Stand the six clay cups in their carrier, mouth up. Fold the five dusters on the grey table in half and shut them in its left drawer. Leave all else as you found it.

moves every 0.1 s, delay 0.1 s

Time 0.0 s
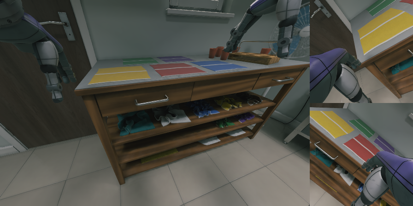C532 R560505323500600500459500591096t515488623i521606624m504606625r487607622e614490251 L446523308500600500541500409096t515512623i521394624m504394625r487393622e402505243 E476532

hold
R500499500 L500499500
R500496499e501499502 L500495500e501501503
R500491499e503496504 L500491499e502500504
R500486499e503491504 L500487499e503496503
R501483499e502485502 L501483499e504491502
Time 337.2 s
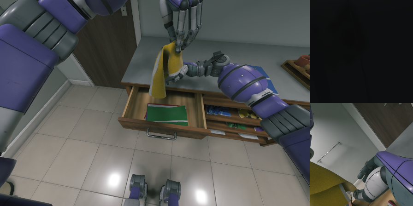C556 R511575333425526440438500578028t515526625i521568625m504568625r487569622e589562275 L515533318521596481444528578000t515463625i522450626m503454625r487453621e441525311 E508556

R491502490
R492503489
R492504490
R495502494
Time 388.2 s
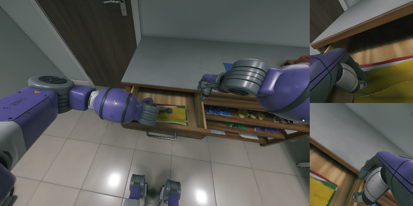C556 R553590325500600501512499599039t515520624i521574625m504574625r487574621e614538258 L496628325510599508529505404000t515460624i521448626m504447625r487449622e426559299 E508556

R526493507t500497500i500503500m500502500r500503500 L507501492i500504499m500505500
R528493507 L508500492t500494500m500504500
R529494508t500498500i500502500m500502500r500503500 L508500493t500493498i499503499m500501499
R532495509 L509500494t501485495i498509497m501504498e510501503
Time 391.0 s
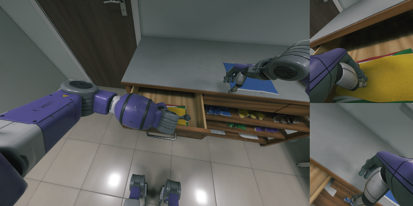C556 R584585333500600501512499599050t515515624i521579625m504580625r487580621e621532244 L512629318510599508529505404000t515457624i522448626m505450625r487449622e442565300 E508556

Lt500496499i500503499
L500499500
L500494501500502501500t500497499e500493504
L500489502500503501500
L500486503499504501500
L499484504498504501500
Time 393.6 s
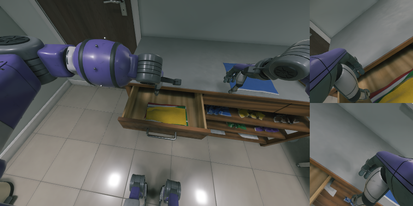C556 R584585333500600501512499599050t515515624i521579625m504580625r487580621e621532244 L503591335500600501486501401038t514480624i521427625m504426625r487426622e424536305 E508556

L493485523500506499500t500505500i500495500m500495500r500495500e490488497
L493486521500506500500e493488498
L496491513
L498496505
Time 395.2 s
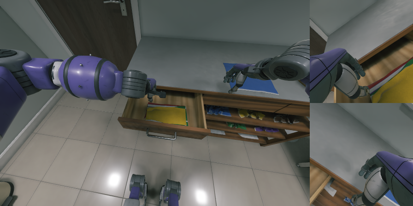C556 R584585333500600501512499599050t515515624i521579625m504580625r487580621e621532244 L496601328506600502483503401024t515472624i521433625m504433625r487432622e414541300 E508556

L498525489m500509500r500505500
L499527490t500494500i500507499m500511500r500505500
L499528492i500506500m500505500r500505500
L498529493t500496500i500505500m500505500r500505500e502514496
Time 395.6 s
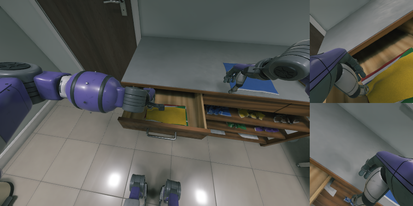C556 R584585333500600501512499599050t515515624i521579625m504580625r487580621e621532244 L496611323507600503485504401016t515469624i521437625m504440625r487437622e414548298 E508556

L499525494t500496500i500505500m500505500r500505500e502511497
L499522496t500496500i500506500r500505500e502510497
L500518499t500496500i500505500m500505500r500505500e502509497
L500515500t500495500i500506500r500506500e502507498
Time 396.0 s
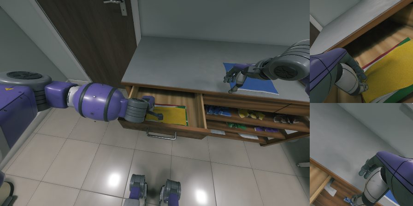C556 R584584333500600501512499599050t515515624i521579625m504580625r487580621e621532244 L495622321507600503485504401005t515464624i521444626m504446625r487443622e415553296 E508556

L501510502t500495500
L501507503t500495500
L500503506t500494498i500505498m500502499
L501501508t501487495i499509496m500504498
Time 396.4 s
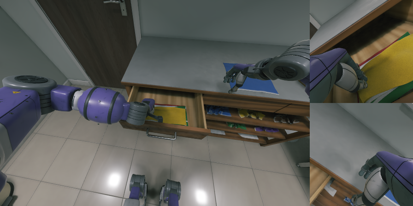C556 R584585333500600501512499599050t515515624i521579625m504580625r487580621e621532244 L495627321507600502485503401000t515460625i521448626m504449625r487449622e416556296 E508556

L501500511500499499500t501484494i499510496m500505498
L502500512t501491497i499508497r500504500
L502500512500500500500t503482493i499514495m500506498
L502500511t504472486i498520491m501509496
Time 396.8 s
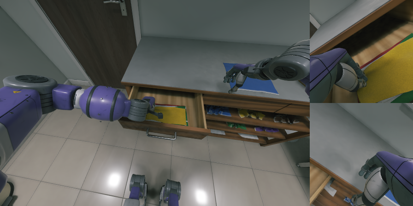C556 R584585333500600501512499599050t515515624i521579625m504580625r487580621e621532244 L496628325508600502486503401000t515457624i521449626m504451625r487450622e417556296 E508556

L502500511t504471484i496520490m501509495
L501501510t504471485i495520490m501509495
L501502508e503497503
L501502507t505473486i496520490
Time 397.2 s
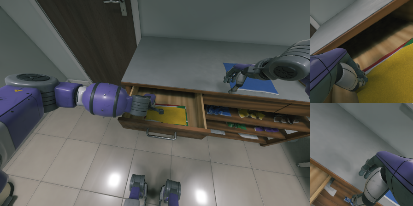C556 R584585333500600501512499599050t515515624i521579625m504580625r487580621e621532244 L497628330507600502486503401000t514454623i522451625m503453624r487453622e418555297 E508556

L501502506
L501503506i496520490
L501503504
L500503503
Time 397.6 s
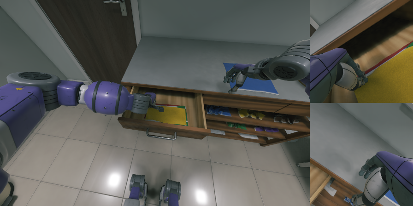C556 R584585333500600501512499599050t515515624i521579625m504580625r487580621e621532244 L497629333507600502486503401000t513452622i522451625m502453624r487453622e419555298 E508556

L500504502t506474486
L500504501
L500503500
hold
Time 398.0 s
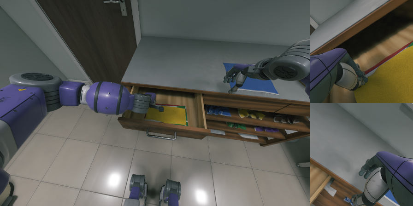C556 R584585333500600501512499599050t515515624i521579625m504580625r487580621e621532244 L497630333507600502486503401000t513452622i522451625m502453624r487453622e420555298 E508556

hold
hold
hold
L500493500
L500485499
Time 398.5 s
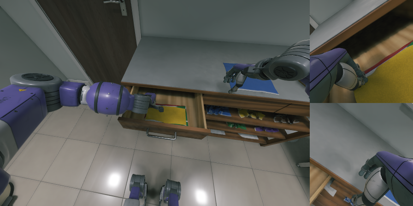C556 R584585333500600501512499599050t515515624i521579625m504580625r487580621e621532244 L497630333507600502486503401000t513452622i522451625m502453624r487453622e420556298 E508556

L500479499
L500478500t506475486e497486504
L500476500500502502500t505483491i498514493m502505497r500497500
L501474500499503503500t503495498i499505498m502501499r500496500
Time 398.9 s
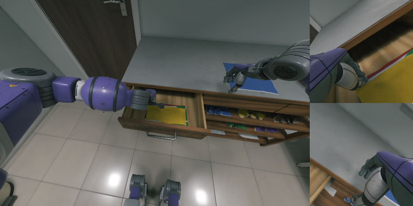C556 R584585333500600501512499599050t515515624i521579625m504580625r487580621e621532244 L497622333507600503485504401000t513452622i522451625m502453624r487453622e418552299 E508556

L502471500499504503500t502511502i501493500m501491501r500490501
L501469500499504503500t502507501i502498500m500494500r500496500
L501467500500504503500t500513501i501491501m500491501r500493500e500477506
L501467501500504504500t500514501i500490500m500488501r500490499e500477506
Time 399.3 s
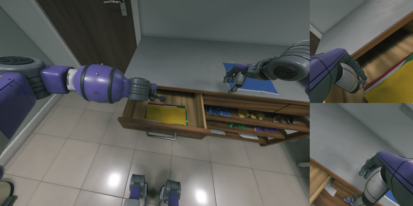C556 R584585333500600501512499599050t515515624i521579625m504580625r487580621e621532244 L497610333503600501480502402000t514459623i521445626m503446625r487446622e417545301 E508556

L501478500t500513500i500488500m500487500r501491499
Lt501508500i500493499r500492500
hold
Lt501501501i500500499m501500500
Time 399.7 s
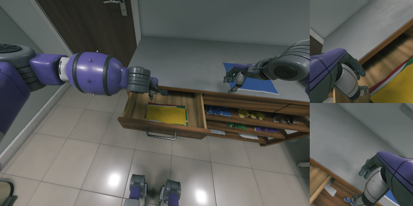C556 R584585333500600501512499599050t515515624i521579625m504580625r487580621e621532244 L498602333500600501477501403025t515473624i521433626m503433625r488435621e417539302 E508556

L501499501t500503501i500498500m501498500r500496500
L504491506i500497500m500497500r500496500
L507483511t500502500
L508479514t500504500i500496500m500496500r500496500
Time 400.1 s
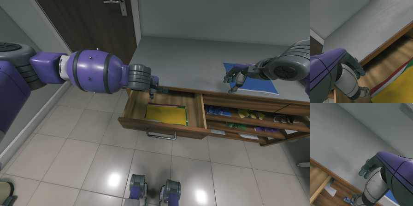C556 R584585333500600501512499599050t515515624i521579625m504580625r487580621e621532244 L499600335500600501477501403030t515475625i521431625m504431625r487430622e418538302 E508556

L508480514t500502500i500498500m500498500r500498500
L508479514t500506500i500494500m500494500r500494500
L508479514t500502500i500498500m500498500r500498500e508486505
L508479514t500507500i499494500m500494500r500494500
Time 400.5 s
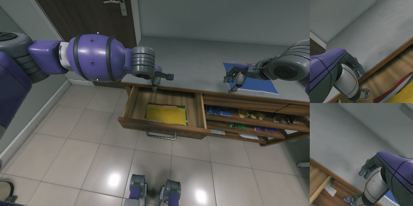C556 R584585333500600501512499599050t515515624i521579625m504580625r487580621e621532244 L502591340500600501477501403039t515480624i522426625m504426625r487425622e421534304 E508556

L508481513r500495500
L505488508i500496500
hold
hold
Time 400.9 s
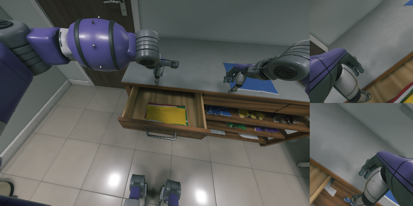C556 R584585333500600501512499599050t515515624i521579625m504580625r487580621e621532244 L505585345500600501477501403049t515485624i521421625m504421625r487420622e424530306 E508556

hold
R490500505 L498500504
R479500510 L497500508
R474499513 L496499510
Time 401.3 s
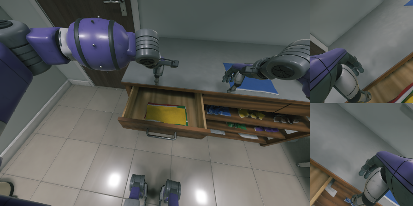C556 R581585334500600501511499599050t515515624i521579625m504580625r487580621e621533245 L504584346500600501477501403049t515485624i521421625m504421625r487420622e424530306 E508556

R475499513 L496499509
R475499512 L496499509
R475499512 L496499509
R475499512 L496499509
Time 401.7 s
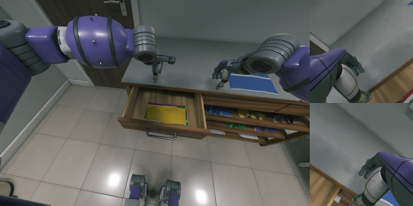C556 R570584339500600501512499599050t515515624i521579625m504580625r487580621e616534255 L502584350500600501477501403049t515485624i521421625m504421625r487420622e423529306 E508556

R475499513e487500522 L496499509
R475499513e486499522 L496499510
R475499512e485501521 L496499509
R475499512e484502521 L496499509
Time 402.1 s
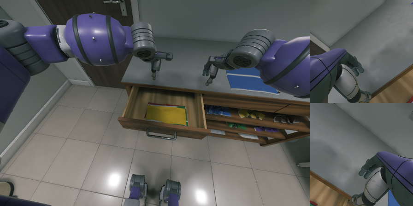C556 R560584345500600501512499599050t515515624i521579625m504580625r487580621e611535264 L501584354500600501477501403049t515485624i521421625m504421625r487420622e423529306 E508556

R475499512e484501520 L496500509
R476499512 L496500509
R477499511 L497499509
R485499508 L498499506
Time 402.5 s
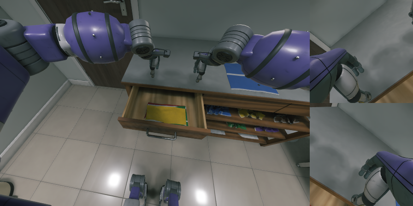C556 R550583350500600501512499599050t515515624i521579625m504580625r487580621e604536272 L499583357500600501477501403049t515485624i521421625m504421625r487420622e422529306 E508556

R494500503
hold
hold
hold
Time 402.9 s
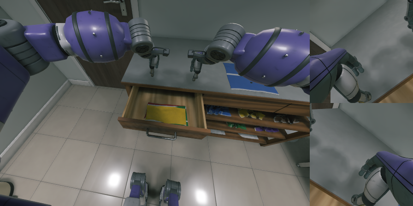C556 R547583351500600501512499599050t515515624i521579625m504580625r487580621e601536275 L499583358500600501477501403049t515485624i521421625m504421625r487420622e422529306 E508556

B500498500
B501494500
B501491500
B501488500
B501485500
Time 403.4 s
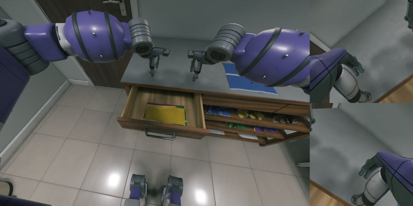C556 R547583351500600501512499599050t515515624i521579625m504580625r487580621e601536275 L499583358500600501477501403049t515485624i521421625m504421625r487420622e423529306 E508556

B501482500
B501479500
B501476499
B501474499
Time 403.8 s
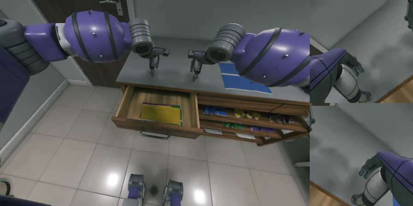C556 R547583351500600501512499599050t515515624i521579625m504580625r487580621e601536275 L499583358500600501477501403049t515485624i521421625m504421625r487420622e423529306 E508556

B502472500
B502470500
B502468500
B502466499
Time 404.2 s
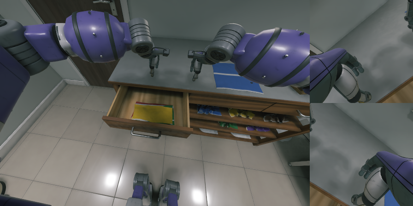C556 R547583351500600501512499599050t515515624i521579625m504580625r487580621e601536275 L499583358500600501477501403049t515485624i521421625m504421625r487420622e423529306 E508556

B502464500
B502462500
B502461500
B503461499
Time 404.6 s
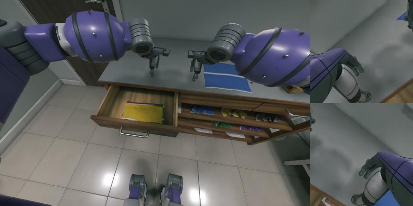C556 R547583351500600501512499599050t515515624i521579625m504580625r487580621e601536275 L499583358500600501477501403049t515485624i521421625m504421625r487420622e423529306 E508556

B503459499
B503459500
B502458500
B502459499
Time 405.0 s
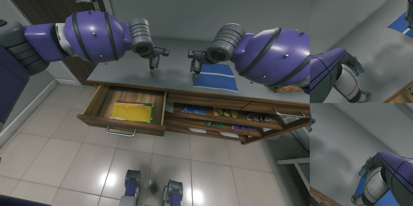C556 R547583351500600501512499599050t515515624i521579625m504580625r487580621e601536275 L499583358500600501477501403049t515485624i521421625m504421625r487420622e423529305 E508556

B502459499
B503460500
B503460500
B502461500
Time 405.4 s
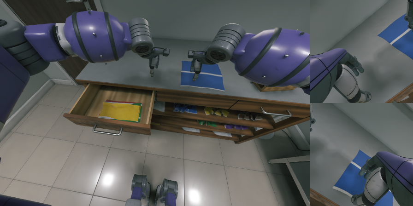C556 R547583351500600501512499599050t515515624i521579625m504580625r487580621e601536275 L499583358500600501477501403049t515485624i521421625m504421625r487420622e423529306 E508556

B502462499
B502463499
B502466500
B502468500
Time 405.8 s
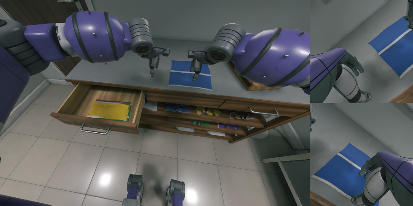C556 R547583351500600501512499599050t515515624i521579625m504580625r487580621e601536275 L499583358500600501477501403049t515485624i521421625m504421625r487420622e422529306 E508556

B502469500
B502471499
B502473500
B501476500
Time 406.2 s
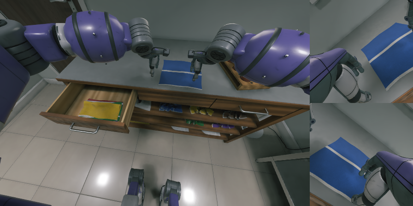C556 R547583351500600501512499599050t515515624i521579625m504580625r487580621e601536275 L499583358500600501477501403049t515485624i521421625m504421625r487420622e422529306 E508556

B501479500
B501481500
B501484500
B501487500
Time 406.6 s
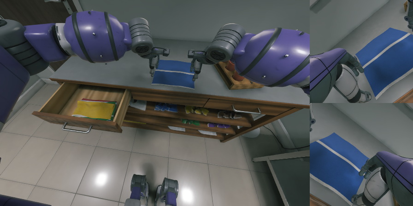C556 R547583351500600501512499599050t515515624i521579625m504580625r487580621e601536275 L499583358500600501477501403049t515485624i521421625m504421625r487420622e422529306 E508556

B501490499
B500493500
B500496500
hold
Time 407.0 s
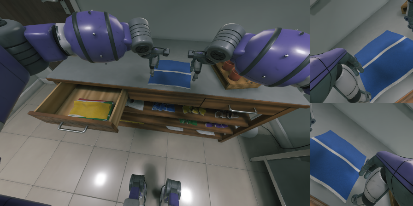C556 R547583351500600501512499599050t515515624i521579625m504580625r487580621e601536275 L499583358500600501477501403049t515485624i521421625m504421625r487420622e422529305 E508556

hold
hold
hold
hold
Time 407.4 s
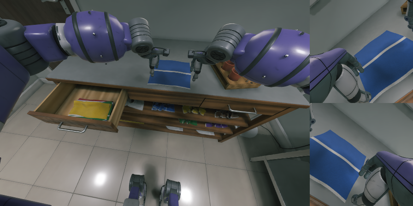C556 R547583351500600501512499599050t515515624i521579625m504580625r487580621e601536275 L499583358500600501477501403049t515485624i521421625m504421625r487420622e423529306 E508556

R501501512m500499500 L502501513r500501500
R502502525501501500500t500501500m501500500r500499500 L504502525501499500500t500499500i500501500m500501500
R502504530i500499500m500499500 L505504529501498500500
R502506527i500500501 L504505528m501500500r500501500
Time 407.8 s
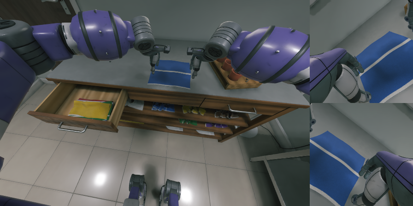C556 R547584357500600502512498599049t515515624i521579625m504579625r487579621e599536277 L500584365500600502478502402049t515485624i521421625m504421625r487421622e425530307 E508556

R501506524501501500500t500505500i500497500m500498500r500499500 L504506525501499499500i500501500m500501500
R502507523502501499500t500501500i500498500r500499500 L503507524502499499500m500501500r500502500
R501508521t500504500i500497500r500499500 L503508521502498500500t501495500i500503500r500501500e514502503
R501509519t500499500i500501500 L503509519t500499500i500501500
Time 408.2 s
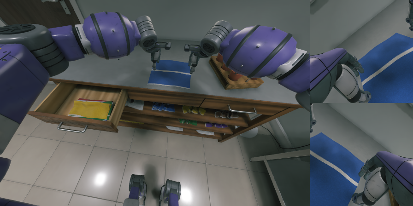C556 R548587368501600503513497599044t515518624i521577625m504578625r487578621e593538282 L501586375501600503480503402047t515484624i521422625m504422625r487422622e432532308 E508556

R501510517501501500500i500501500 L503510517501499500500
R502512515i500501500 L502512515
R501514513e490503506 L502514514t500501500
R501516512 L502516512
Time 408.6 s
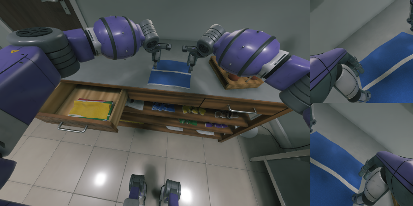C556 R549591375501600503514497599045t515517624i521577626m504577625r487578621e587540285 L503591382501600504481504402045t515483624i521423625m504423625r487422622e438534310 E508556

R501516510 L501516510
R500514506 L501514507
R500512503 L500513503
R500510501 L501510501
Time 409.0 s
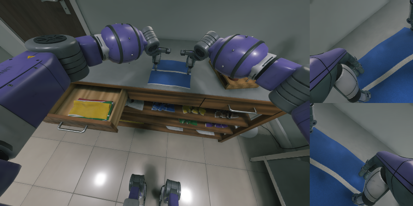C556 R549597378501600503514496599045t515517624i521577626m504577625r487578621e583542287 L503597386501600504481504402046t515483624i521423625m504423625r487422622e442537310 E508556

R500508500 L500509500
R500508500 L500508500
R500507500 L500507500
R500506500 L500506500
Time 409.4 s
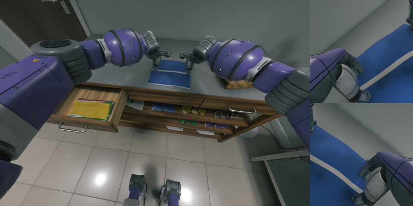C556 R549601378501600504514496599045t515517624i521577626m504577625r487578621e583544287 L503601386501600504481504402046t515483624i521423625m504423625r487422622e443540309 E508556

hold
hold
Rt501499501
Lt501500500
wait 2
Rt501502500i500497500m500497500r500497500 L500503500t501497500i500503500m500503500r500503500
R500504500t501504500m500499500r500494500 Lt501496500m500501500r500506500
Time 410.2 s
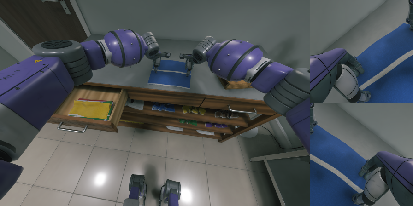C556 R549601379501600504514496599045t514517625i521577626m504577625r487578621e582544287 L503601386501600504481504402045t515483624i521423625m504423625r487422622e444540310 E508556

R500503500501500500500t501512498i500494499m500497499r500494500 Lt501488498i500507499m500503499r500506500
Rt501504500i500497500m500496500r500497500 L500502501501500500500t501496500i500503500m500504500r500502500
Rt502509499i500495500m500497500r500496500 L499502501t501492499i500504499m500502500r500503500
R501503501502500500500t501499500i500499500m500499500r500498500 L499502501501500499500t501485497i500509498m500505499r500504500
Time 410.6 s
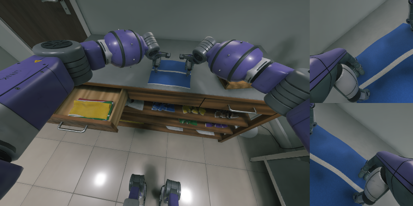C556 R549601378501600504514496599038t514520624i521572625m504574625r487572621e583544287 L503601386500600504481504402035t515478624i521429625m504426625r487428622e444540310 E508556

R501503500i500496500m500496500r500497500 L499502501501500499500t502481496i499511498m500506499r500505500
Lt502476493i499513497m500508498r500504500
Ri500496500m500496500r500496500 L500501500501500500500t499508503i500495502m500499501
Rt501501500i500499500 Lt498513504i501493502m500499501r500502500
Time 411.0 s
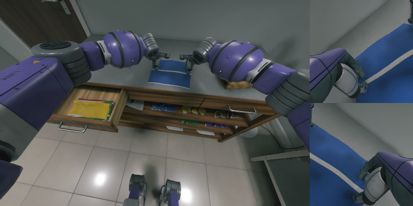C556 R549601378500600505514495599035t514519624i521568625m504570625r487569621e583544286 L503602386501600505481505402008t517460620i520441623m504433624r487433622e443540309 E508556

R500503500501500499500t501510499i500495499m500498500r500496500 L500500500t500502502i500500501m500501501r500504500
Rt500502500i500499500r500499500 Lt501485495i500511497m500506499
Rm500500501 Lt502482494i500512497m500506498r500503500
Rt502514498i500494499m500497499r500497500 Lt499511503i500494502m500500501r500497500
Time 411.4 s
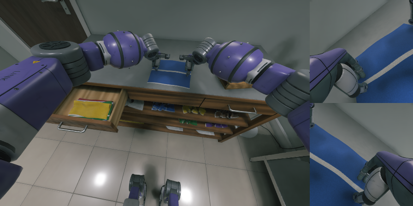C556 R549601378501600506514494599030t514520624i521564625m504567625r487565621e583545287 L503602386501600506481506402009t516461622i521440624m504435624r487437622e442541309 E508556

Rt501503500i500501500m500498500r500501500 Li500491503
Rt501506500i500499500r500499500
R501503501t502516497i499493498m500495499r500496500
Rt500501500i500502500m500500501r500497500 Lt500506501
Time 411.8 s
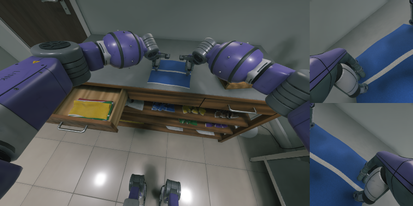C556 R549601378501600506514494599026t515523624i521563625m504565625r487564621e583545287 L503601386501600506481506402017t515467624i521435625m504435625r487434622e442540309 E508556

Rt501506499i500499500m500499500r500499500 L500501500t500507501
R501499501t500500501i500506502m500503501r500505500 L500498500
R501495500i500503501 L500494500t500507501e499493501
R501492500 L500491500
